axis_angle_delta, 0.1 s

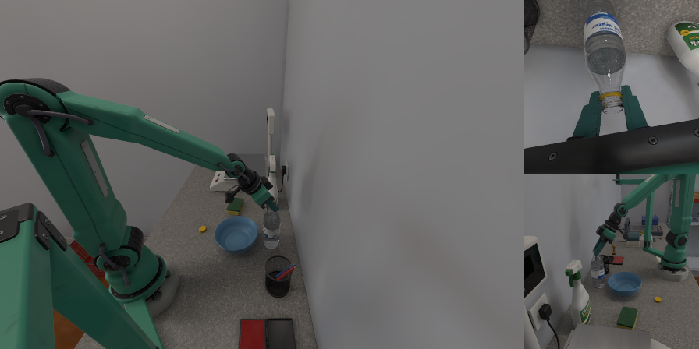R 403 -155 207, 53 -20 -83, 36 93 0, 27. Camera 44 -457 610, 61 60 -51, 70 -71 0

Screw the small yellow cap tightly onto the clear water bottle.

position: -0.1 0.1 -0.7; gripper: 1.7
